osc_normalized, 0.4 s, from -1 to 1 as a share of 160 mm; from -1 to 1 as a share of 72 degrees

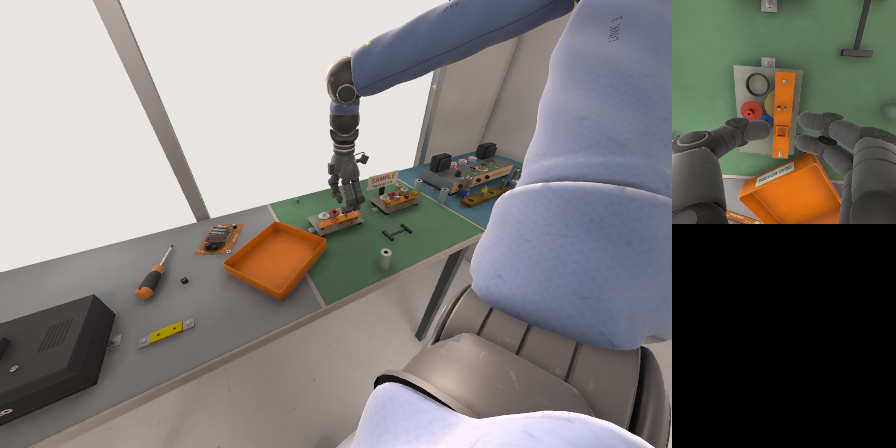R 579 -485 90, 0 -1 -100, -98 21 0, 30, tips 0 -27 159, 15 25 160, -15 25 160. Base. Head -40 37. Camera 119 -63 487, 61 -51 -60, -65 -76 0

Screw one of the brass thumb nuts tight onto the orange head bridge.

[0.005, 0.002, 0.015, 0.004, 0.000, 0.000, 0.60, 0.000, 0.000, 0.000, 0.000, 0.000, 0.000, 0.000, 0.000, 0.000, 0.000, 0.000, 0.000, 0.000, 0.000]
